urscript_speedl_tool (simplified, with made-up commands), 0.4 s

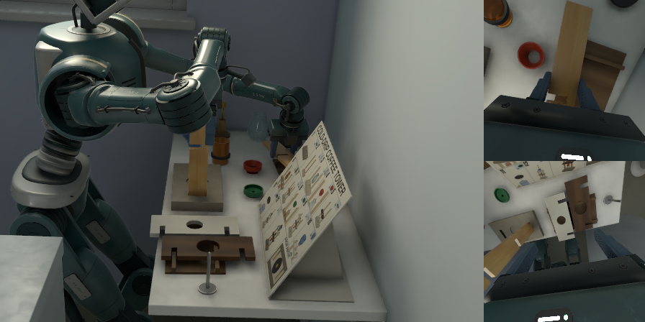R -37 591 1433, 0 100 0, 3 0 -100, 110. L 173 815 1823, -8 94 34, 98 0 21, 49. Base. Camera 890, 3 42 91, 100 -6 0

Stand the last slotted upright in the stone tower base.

right: speedl(in_tool([0.000, 0.000, 0.000, 0.00, 0.00, 0.00]), a=5)
right: rq_move(0)
left: speedl(in_tool([0.004, -0.024, -0.145, 0.06, -0.71, 0.07]), a=5)
left: rq_move(166)
set_base([0.000, 0.000, 0.000])
